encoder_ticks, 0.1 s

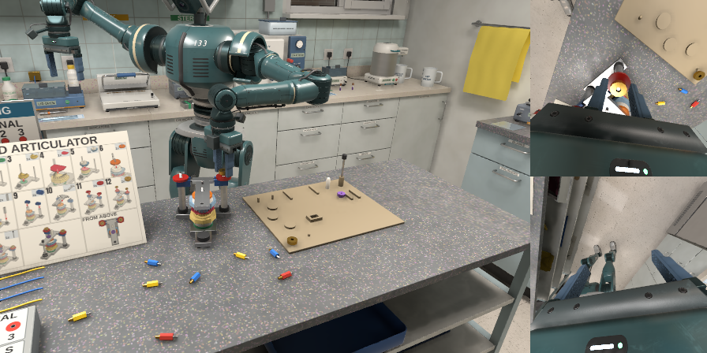R joints -23 123 37 114 -58 86 -140, 375 -300 341, 0 0 -100, 0 -100 0, 110. L joints 73 65 -77 106 -96 91 -161, 432 321 149, -2 0 -100, 36 93 -1, 36. Torso joints 503. Base. Camera 1300 813 600, -83 -35 -43, -40 92 3
1788,3451,2472,3345,1387,3031,456,110,2881,2784,1176,3253,951,3082,222,36,503,0,0,2048

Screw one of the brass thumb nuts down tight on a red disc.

1788,3452,2472,3345,1387,3030,456,110,2881,2784,1178,3253,952,3084,244,36,503,0,0,2048
